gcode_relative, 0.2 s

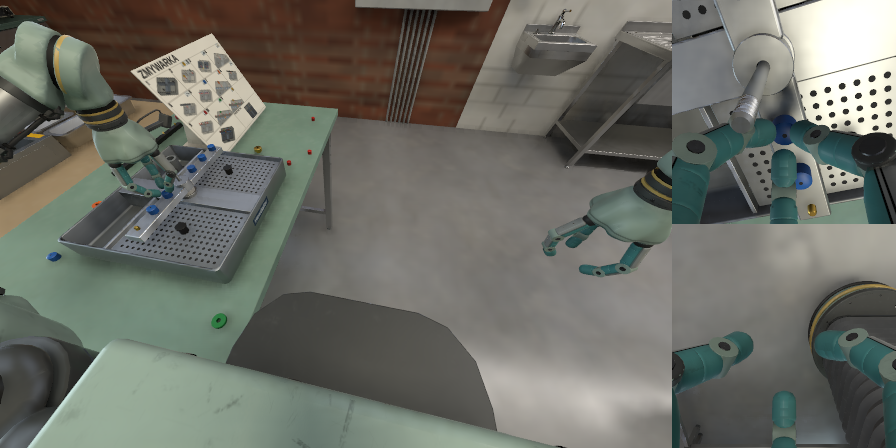R 411 -382 103, 0 0 -100, -87 50 0, 48, tips 0 -32 147, 28 16 147, -28 16 147. L 399 483 127, 0 0 -100, 26 -97 0, 13, tips 0 13 146, 13 -7 147, -13 -8 147. Base. Camera 99 15 472, 62 12 -78, 20 -98 0

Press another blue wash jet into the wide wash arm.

T1 G91 G1 X0.0 Y0.0 Z0.0 A0.0 B0.0 C0.0 S48.4
T2 G91 G1 X0.2 Y0.1 Z-4.7 A0.0 B0.0 C0.0 S6.2
T2 M100 (thumb) 0.0 -1.1 -0.5
T2 M100 (index) -2.6 1.3 -0.9
T2 M100 (middle) 2.5 1.3 -0.9
